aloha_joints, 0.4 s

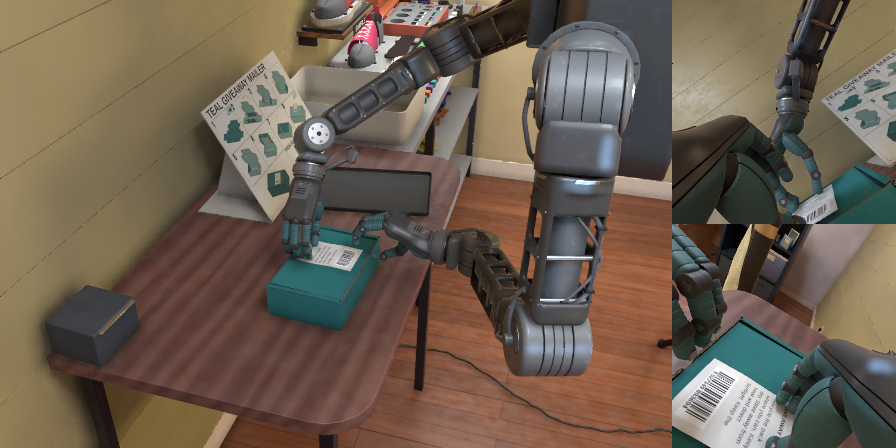R joints 56 28 -86 76 98 -46 -53, 496 -24 925, -8 2 -100, 6 100 2, 31, tips 13 24 124, 21 71 126, 4 70 125, -13 72 122. L joints -3 18 -68 97 -90 -64 101, 376 -28 952, 78 -6 -62, -62 5 -78, 35, tips 16 -20 124, 21 -70 126, 4 -70 125, -13 -70 121. Torso joints 613. Base. Camera 71 1099 1741, 26 -80 -54, -95 -30 -2
[-0.052, 0.308, -1.193, 1.685, -1.572, -1.123, 1.766, 0.37, 0.016, -0.020, 0.124, 0.021, -0.070, 0.126, 0.004, -0.070, 0.125, -0.013, -0.070, 0.121, 0.985, 0.484, -1.507, 1.318, 1.713, -0.810, -0.920, 0.33, 0.013, 0.024, 0.124, 0.021, 0.071, 0.126, 0.004, 0.070, 0.125, -0.013, 0.072, 0.122, 0.613, 0.000, 0.000, 0.000]

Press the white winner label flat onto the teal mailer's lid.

[-0.125, 0.533, -1.161, 1.888, -1.563, -1.127, 1.799, 0.65, 0.015, -0.007, 0.124, 0.021, -0.085, 0.125, 0.004, -0.086, 0.125, -0.013, -0.086, 0.121, 0.979, 0.478, -1.512, 1.303, 1.712, -0.813, -0.924, 0.40, 0.013, 0.022, 0.125, 0.021, 0.072, 0.126, 0.003, 0.080, 0.129, -0.013, 0.072, 0.121, 0.612, 0.000, 0.000, 0.000]
